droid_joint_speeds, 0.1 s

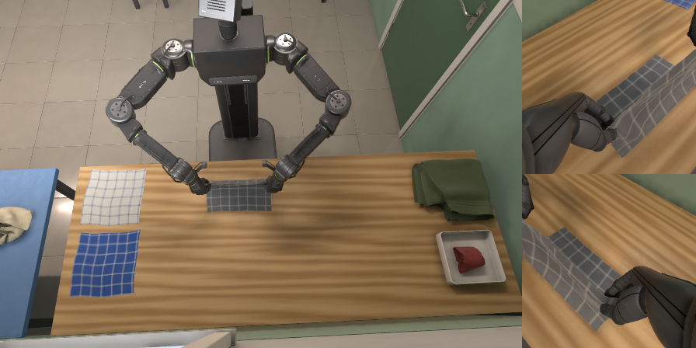R joints 88 45 -108 96 95 -53 47, 492 -139 893, -53 25 -81, 85 18 -50, 0, tips 13 37 103, 18 48 105, 3 47 104, -10 42 102, -23 44 92. L joints 84 40 -104 91 95 -56 44, 503 112 892, -55 -22 -81, -83 23 50, 0, tips 13 -39 102, 18 -47 105, 3 -46 104, -11 -42 102, -23 -43 92. Torso joints 740. Base. Camera 1011 50 2217, -38 3 -92, 7 100 0

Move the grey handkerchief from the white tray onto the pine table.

[-0.17, -0.40, 0.09, -0.76, 0.35, -0.35, -0.48, 1.00, 0.000, 0.000, 0.000, 0.000, 0.000, 0.000, 0.000, 0.000, 0.000, 0.000, 0.000, 0.000, 0.000, 0.000, 0.000, -0.15, -0.39, 0.08, -0.79, 0.36, -0.36, -0.55, 1.00, 0.000, 0.000, 0.000, 0.000, 0.000, 0.000, 0.000, 0.000, 0.000, 0.000, 0.000, 0.000, 0.000, 0.000, 0.000, 0.000, 0.000, 0.000, 0.00]
